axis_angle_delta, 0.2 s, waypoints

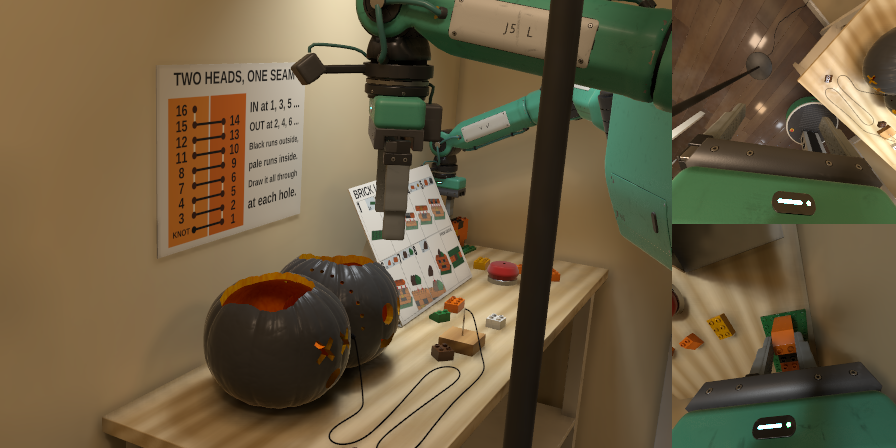R 315 -866 862, -1 -1 -100, 82 -57 0, 30. L 566 417 1164, 0 0 -100, 0 -100 0, 110. Base. Camera 636 1219 1345, -2 -97 -24, -100 1 5

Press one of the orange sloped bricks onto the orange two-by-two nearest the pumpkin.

right position: 0.0 0.0 0.0; rotation: -0.40 0.63 0.66 0.1; gripper: 4.9
left position: 0.0 0.0 0.0; rotation: -1.00 0.03 0.02 0.1
base: 0.0 0.0 0.0
